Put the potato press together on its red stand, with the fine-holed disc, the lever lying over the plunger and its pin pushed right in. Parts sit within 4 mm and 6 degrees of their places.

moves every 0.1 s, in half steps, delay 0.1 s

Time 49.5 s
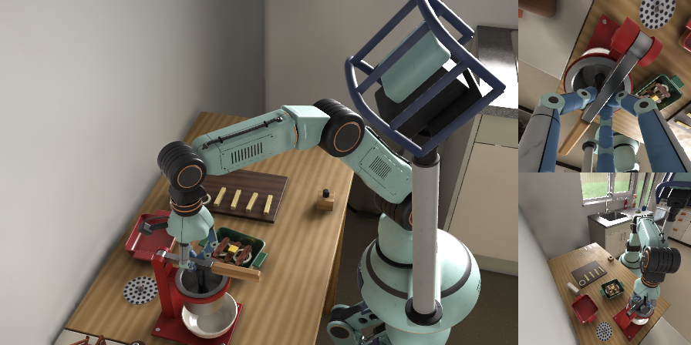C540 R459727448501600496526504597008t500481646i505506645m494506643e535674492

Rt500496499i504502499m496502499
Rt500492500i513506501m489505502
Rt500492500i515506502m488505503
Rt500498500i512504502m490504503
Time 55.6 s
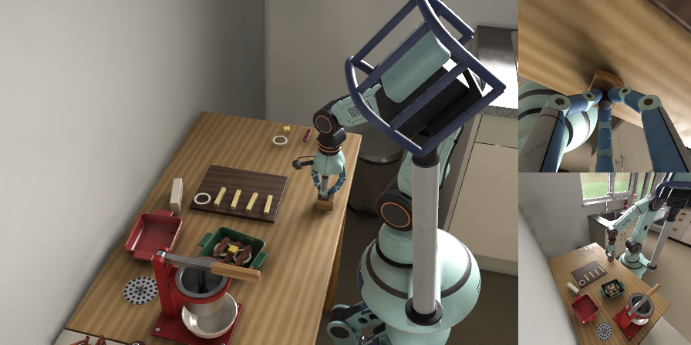C540 R541767545500600500528500596012t500488646i512507646m486509646e597655499

R500466500
R500452500
R497442497
R478442483496500500500
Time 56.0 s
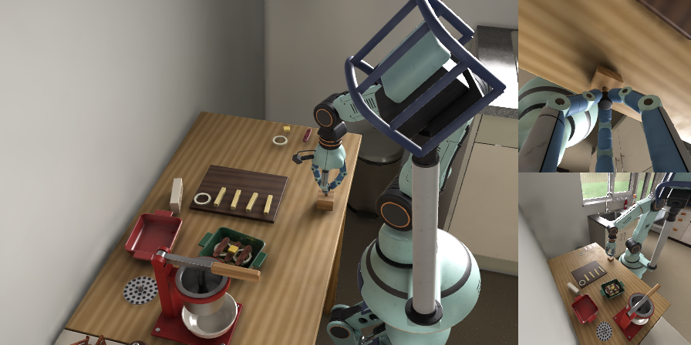C540 R541760545499600500528500596012t500488646i512507646m486509646e600656496

R456446468490500502500
R439456456478500505500
R427464448467500509500
R421470446460502512500
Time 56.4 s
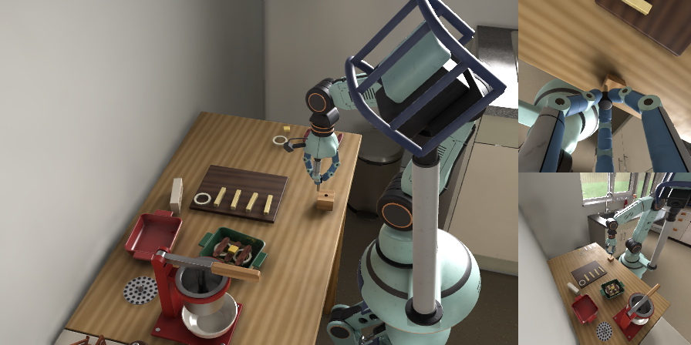C540 R533748538498600492528509596012t500488646i512507646m486509646e602656499

R421476444457502511500
R421478444457500511500
R420480442458500513500
R420482442456502514500
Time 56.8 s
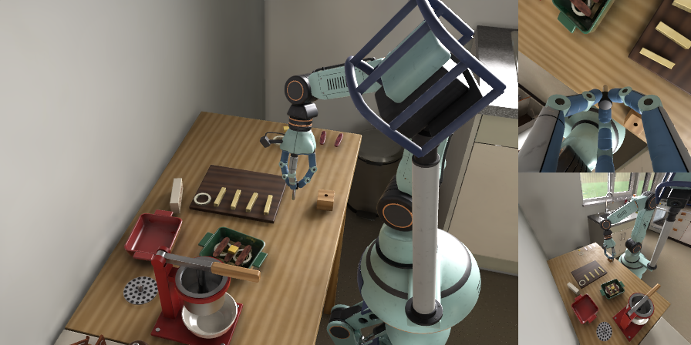C540 R515742525490592463527539588012t500488646i512507646m486509646e591654507

R420482442456502514500
R419484441456502514500
R417486441456502514500
R417486441456502514500
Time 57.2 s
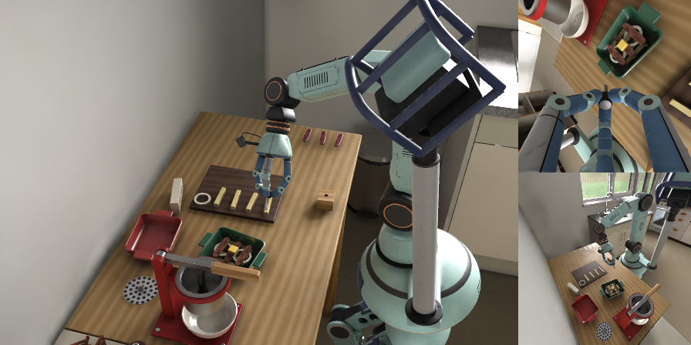C540 R495737510481572433521570569012t500488646i512507646m486509646e574655516

R419486441458502513500
R418488439455502512500
R419490441455502512500
R416492439458502513500
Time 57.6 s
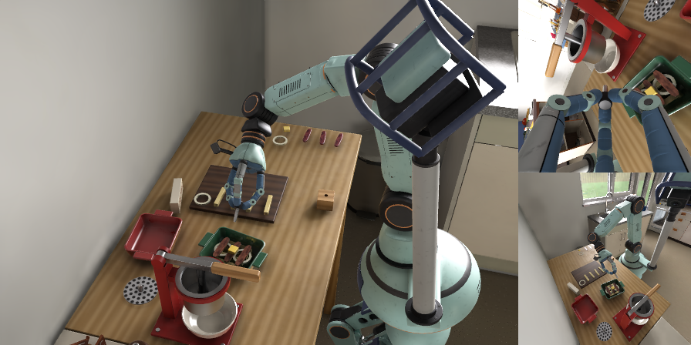C540 R479733497477549416515587547012t500488646i512507646m486509646e563658521

R418492439458502513500
R418492439458502513500
R419492441460504512500
R423492441467504509500
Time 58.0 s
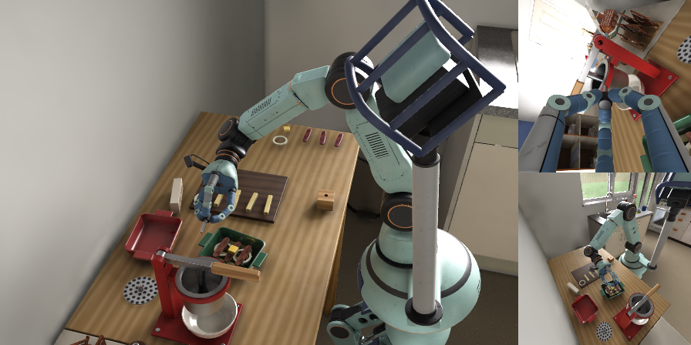C540 R461730483474519405506598518012t500488646i512507646m486509646e544666524

R433494443478502505500
R455498454488502503500
R475500467
R489500483
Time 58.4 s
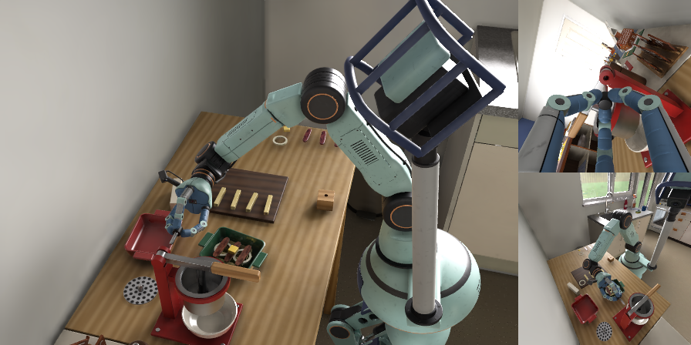C540 R447727471473501404502600500012t500488646i512507646m486509646e532673522

hold
hold
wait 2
Rt500518490i477487484m523485484
R500502496t500521487i473485480m527483480
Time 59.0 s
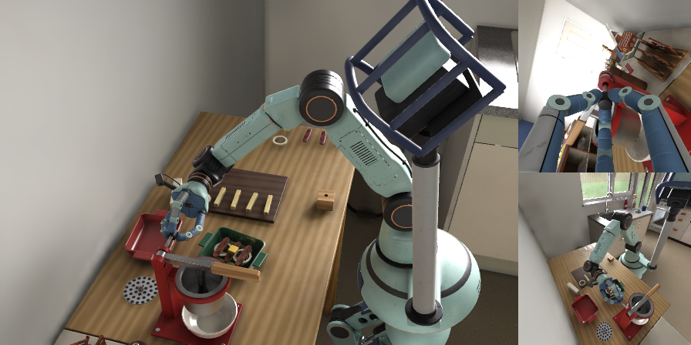C540 R446727469472500404502600500012t500488646i512507646m486509646e531674521

R499502492499500503500t500522486i473485479m527483479
R500502489
R497502488m528483479
R497502488
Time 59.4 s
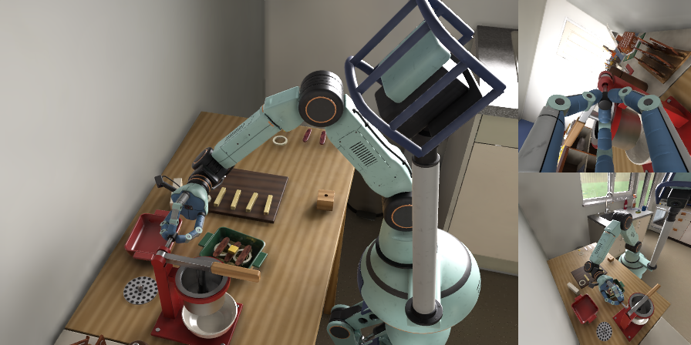C540 R445728467472499404501600499011t500488645i511507646m486508645e531674521

R498500490
R498500490
R496500486
R496500486
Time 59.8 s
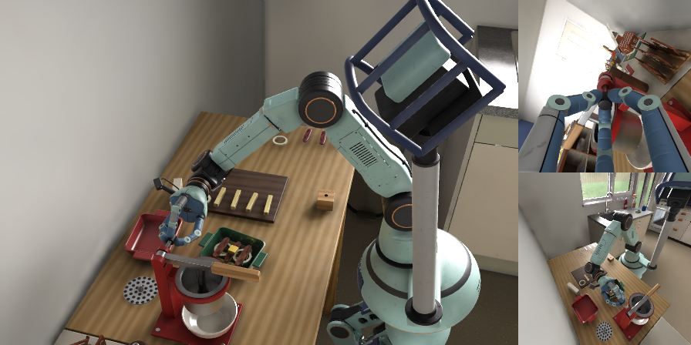C540 R445728465472499404500600499011t500488645i511507645m486508645e530674520

R496500486
R496500486
R496500486
R496502486
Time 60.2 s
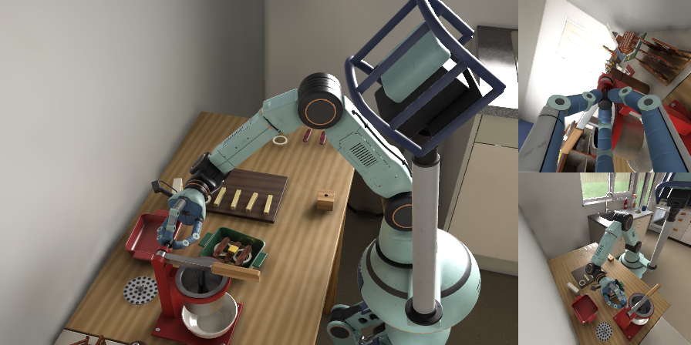C540 R444728463472499404500600499011t500488645i511507645m486508645e530675519

R498502486
R498502486
R496500486
R496500486
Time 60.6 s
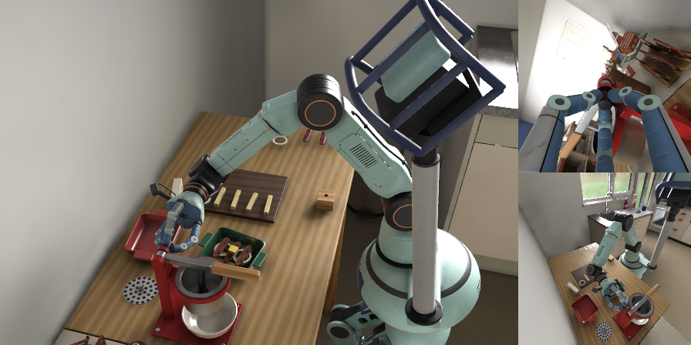C540 R443728460472499404500600499011t500488645i511507645m486508645e529675518

R498502486
R498502486
R497502482
R495502478
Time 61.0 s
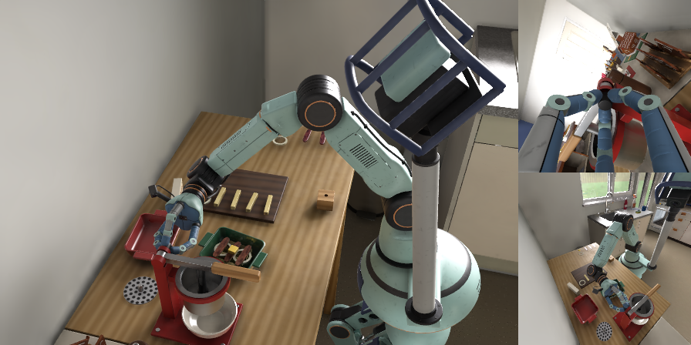C540 R443727459472499404500600499011t500488645i511507645m486508645e529675518

R494502474
R494502470
R494502470i473484480m527484481
hold
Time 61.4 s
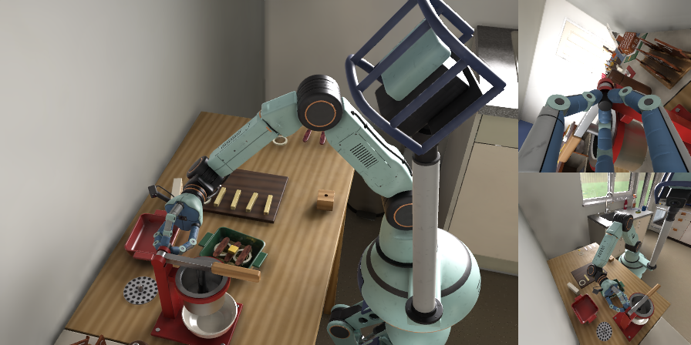C540 R443727459472499404500600499011t500488645i511507645m486508645e529675517

hold
R496502480
R499502487
R500502496
R503502501
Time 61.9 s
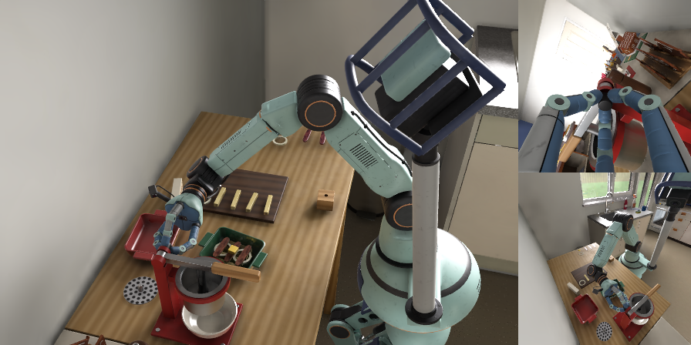C540 R443727459472499404500600499011t500488645i512507645m487508645e529675518

R503502501
R503502501
hold
hold
